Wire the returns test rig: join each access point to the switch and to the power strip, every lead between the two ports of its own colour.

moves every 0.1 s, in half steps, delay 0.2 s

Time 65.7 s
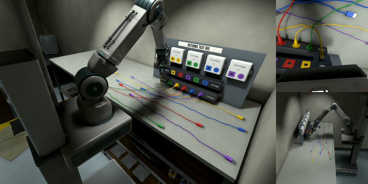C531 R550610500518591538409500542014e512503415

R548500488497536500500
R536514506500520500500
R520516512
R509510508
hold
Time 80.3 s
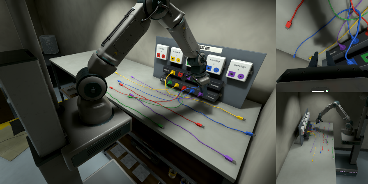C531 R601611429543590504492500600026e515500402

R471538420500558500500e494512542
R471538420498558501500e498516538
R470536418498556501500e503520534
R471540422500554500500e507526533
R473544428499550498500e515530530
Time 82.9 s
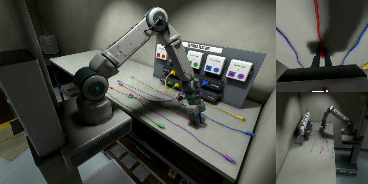C531 R589640396531590471569500573014e520516422

R499472508501496502500
R495440531500484500500
R485412563500468500500
R480402591500454500500
R477402603500448500500
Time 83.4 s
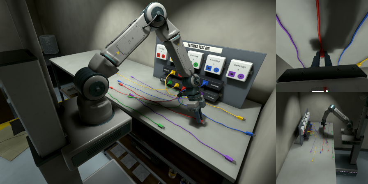C531 R589633399533591473563500577014e517512421

R475412607500444500500
R474420611500442500500
R475432613501440502500
R475444613501440502500
R475458613501440502500
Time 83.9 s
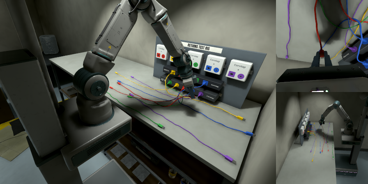C531 R582610425542590491522500598014e500495416

R473470614500440500500
R473482614500440500500
R473492614500440500500
R475502613501440502500
R475510613501440502500
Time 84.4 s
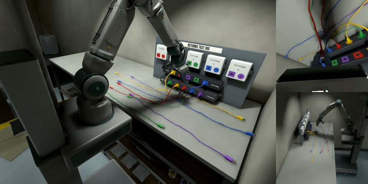C531 R575602454541591513470500595014e497490409

R481518611501444502500
R491528607500452500500
R503534587500466500500
R512532558502482499500
R515520527503494500500
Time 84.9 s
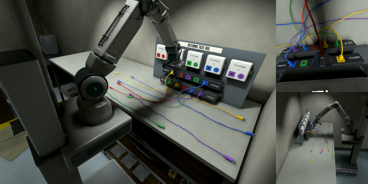C531 R571605481530591529430500572014e507497410

R509508508
hold
hold
hold
hold
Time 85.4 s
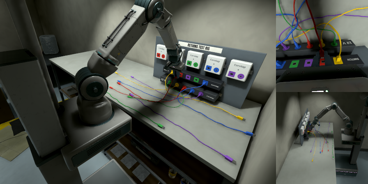C531 R573609486528591531427499568014e513503413

hold
R508498509497500500500
R515496518
R519498523
R518500519
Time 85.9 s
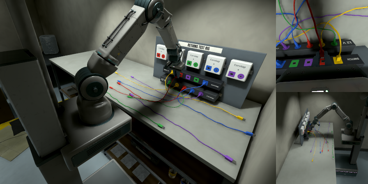C531 R574609487529591531427500568014e513503414

R514498514e513514502
R513498512
R512500511
R512500511
R508498509
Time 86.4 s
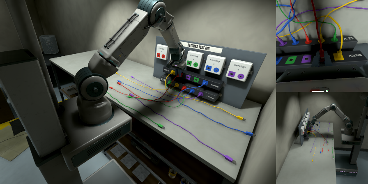C531 R577608492528591530427500568014e515507416

hold
hold
hold
R509500508
R513500512
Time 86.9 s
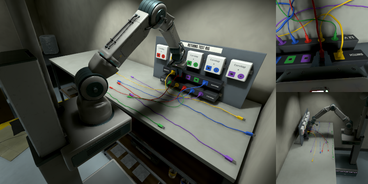C531 R578609492528591530427500568014e516508417

R517500517
R520500520
R518500519
hold
hold
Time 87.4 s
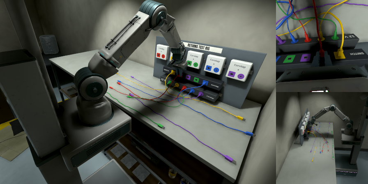C531 R579609494527592529427500568014e517510418

R508498509
R504498505
R500498500
R499498498
hold
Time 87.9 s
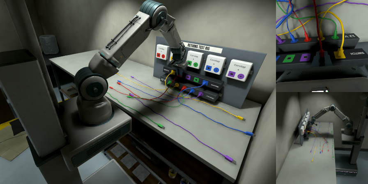C531 R580609494528591530427500568014e517510418

R499498498
hold
hold
R499498498500500500512
hold
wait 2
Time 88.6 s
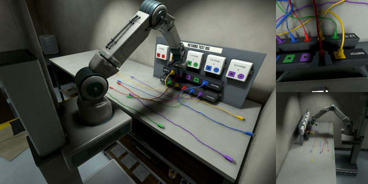C531 R580609494528591530427500568026e517509417

R498492494500502500500
R493474485
R495462454500512500500
R503460411500526500500
R513470373500538500500
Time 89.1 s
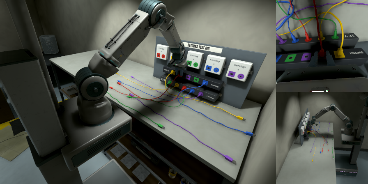C531 R579607492529591530427500569026e516507416

R519478361500544500500
R520488360500546500500
R520492360500546500500
R519496358499546498500
R520500357497546500500
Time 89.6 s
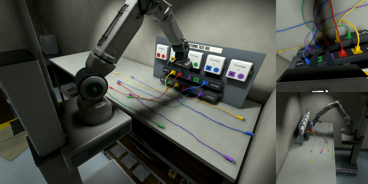C531 R582600464537591520452500587026e506495407

R520508360498546501500
R522512361500546500500
R520518360500546500500
R522520361500546500500
R522526361500544500500
